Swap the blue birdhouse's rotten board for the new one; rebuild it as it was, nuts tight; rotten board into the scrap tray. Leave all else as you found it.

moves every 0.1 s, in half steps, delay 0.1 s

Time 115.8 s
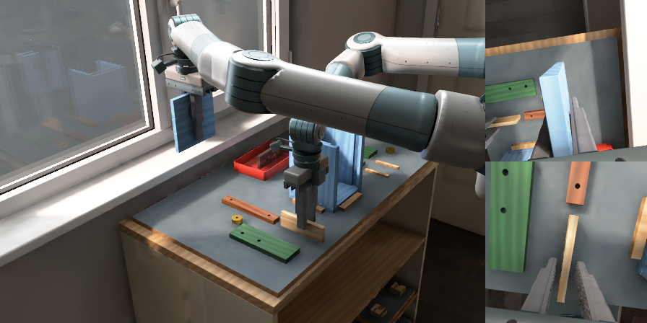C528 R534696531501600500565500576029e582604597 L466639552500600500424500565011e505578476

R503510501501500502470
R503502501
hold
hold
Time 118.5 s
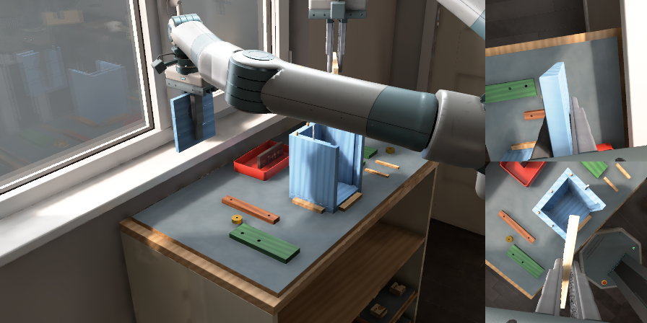C528 R556598561499600500598501482010e621543618 L466639552500600500424500565011e505578476

R544612555499548498500
R525646530500548500500
R512664512500546500500e492570535
R507666501500544500500e481570525
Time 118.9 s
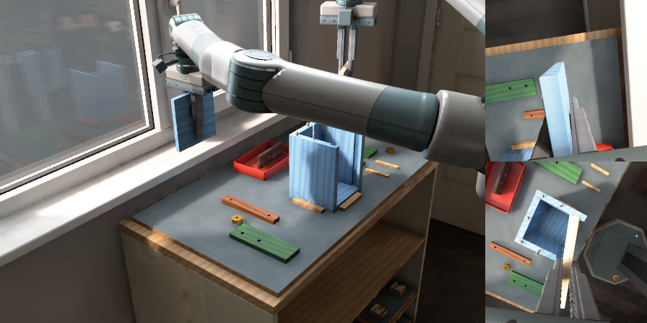C528 R562615570500600500590500456010e626552626 L466639552500600500424500565011e505578476

R504650498500540500500
R503628496500534500500
R504596498500524500500
R504566498
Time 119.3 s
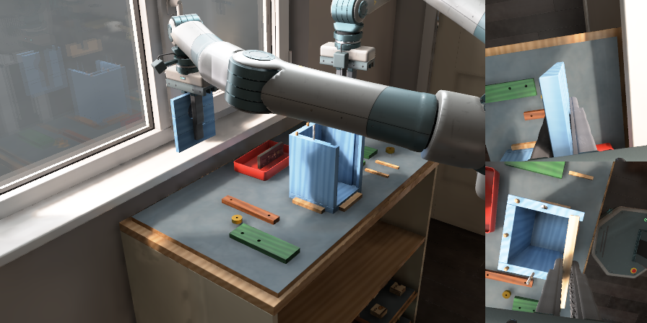C528 R563639570501600500578499438010e622562629 L466639552500600500424500565011e505578476

R504536498
hold
hold
hold
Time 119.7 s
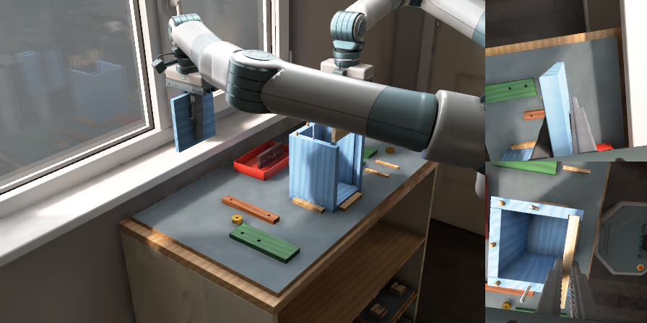C528 R563645570501600500576500435010e621564630 L466639552500600500424500565011e505578476

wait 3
R501498497
hold
hold
R502500499501500502500
hold
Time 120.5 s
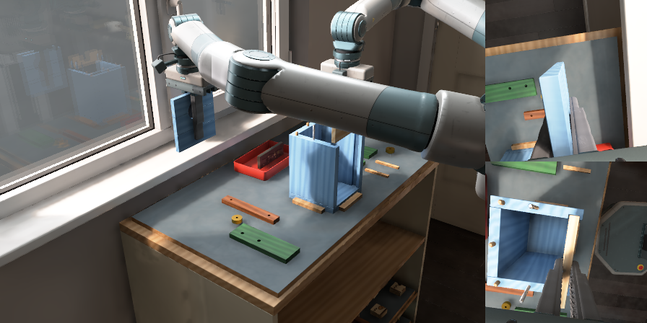C528 R563645570500600500576500435010e621564629 L466639552500600500424500565011e505578476

R502504499
R502508499
R502512499
R502514499
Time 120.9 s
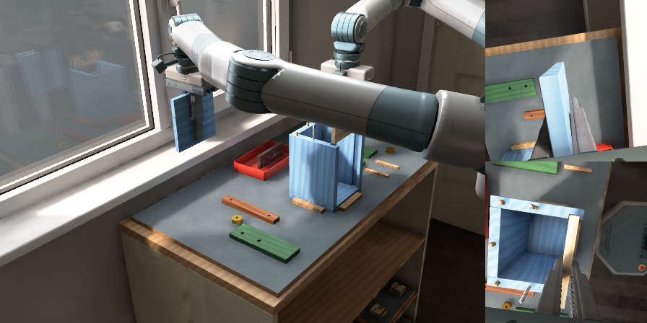C528 R562646570500600500576500435010e621565630 L466639552500600500424500565011e505578476

R502510499
R502506499
hold
hold
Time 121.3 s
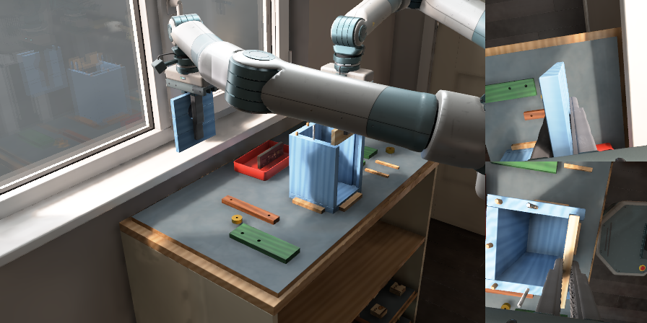C528 R562648570500600500576500435010e621566630 L466639552500600500424500565011e505578476

hold
R502520499
R502542499e490524502
R502562499e486536504
R502572499e487540506
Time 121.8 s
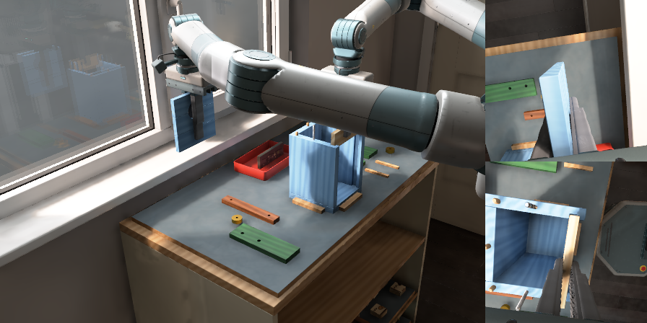C528 R562652570500600500576500435010e620569630 L466639552500600500424500565011e505578476

R502576499
R502576499
R502576499
R502576499
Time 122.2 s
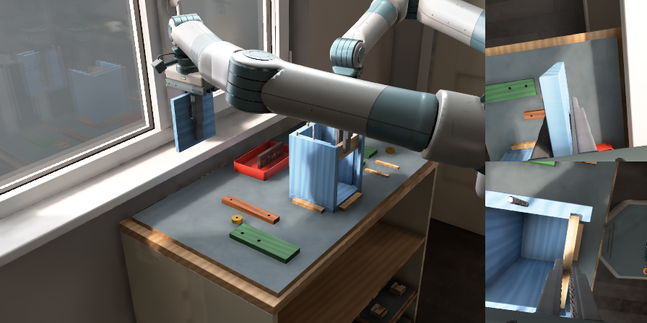C528 R562665570500600500576500435010e617576630 L466639552500600500424500565011e505578476

R502578499499500503500
R502578499
R502578499
R502576499e488550499
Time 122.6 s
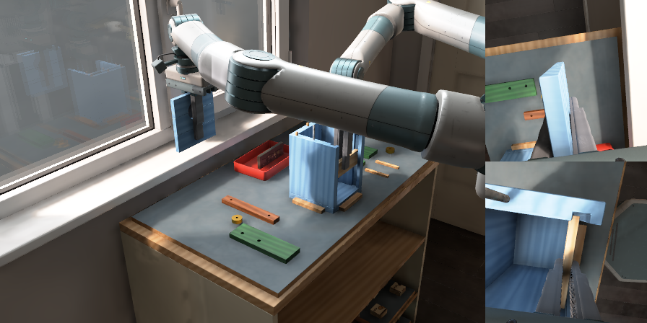C528 R562678570499600500576501435010e615585631 L466639552500600500424500565011e505578476

R502574499e488544497
R502566499
R502552499
R502536499
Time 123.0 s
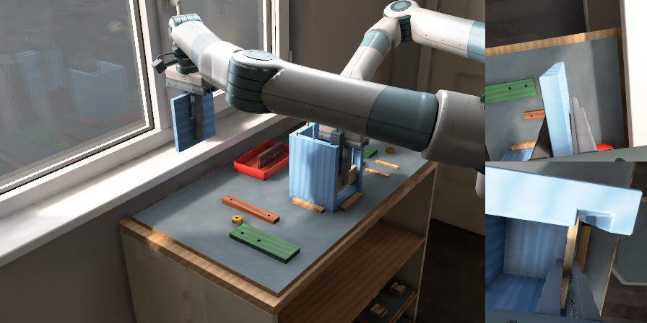C528 R562689570499600500576501435010e614591630 L466639552500600500424500565011e505578476

R502520499
R502508499500500500514
hold
hold
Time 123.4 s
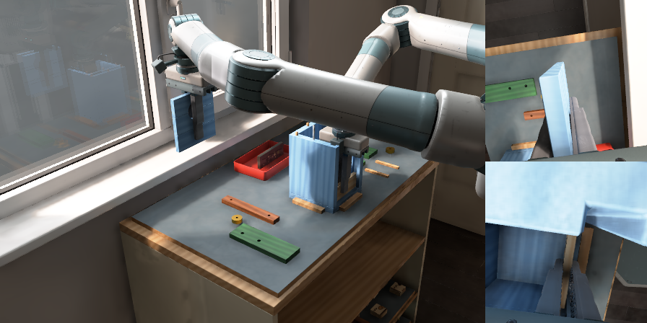C528 R562693570499600500576501435023e613593630 L466639552500600500424500565011e505578476

hold
R504494498
R504468498
R502436499
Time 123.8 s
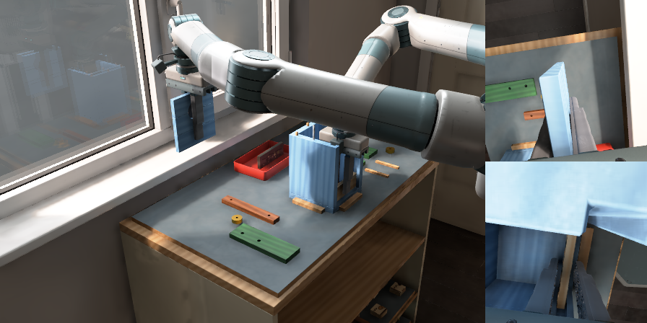C528 R562692570499600500576500435024e613593630 L466639552500600500424500565011e505578476

R502398499
R502372499
R504358498e522410500
R502350499e522406494
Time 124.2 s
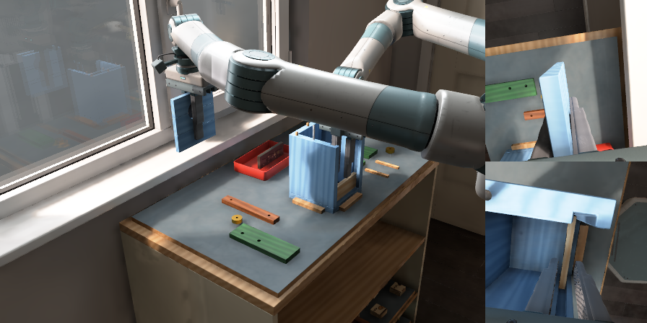C528 R562674570499600500576501435024e616582631 L466639552500600500424500565011e505578476

R504348498e526408494
R503348501499496498500e528414493 L506496499
R505354520499482498500 L533494504
R508364545500466500500 L565490511
